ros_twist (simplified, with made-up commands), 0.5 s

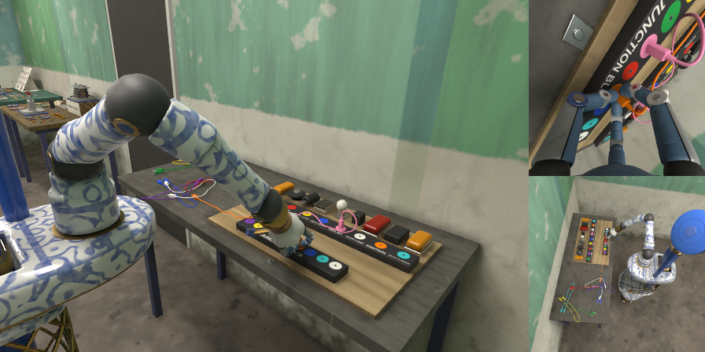R 473 -318 50, 65 16 -75, 74 10 66, 8, tips 0 -6 142, 13 5 146, -13 7 145. Base. Camera -144 -814 558, 65 66 -37, 71 -70 1

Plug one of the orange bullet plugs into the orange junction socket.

twist: {linear: {x: -0.001, y: 0.000, z: 0.001}, angular: {x: 0.00, y: 0.00, z: 0.00}}
gripper: {position: 0.029}
thumb: {thumb_x: 0.000, thumb_y: -0.040, thumb_z: 0.009}
index: {index_x: 0.008, index_y: 0.007, index_z: 0.002}
middle: {middle_x: -0.010, middle_y: 0.006, middle_z: 0.002}
cmd_vel: {linear: {x: 0.000, y: 0.000}, angular: {z: 0.000}}
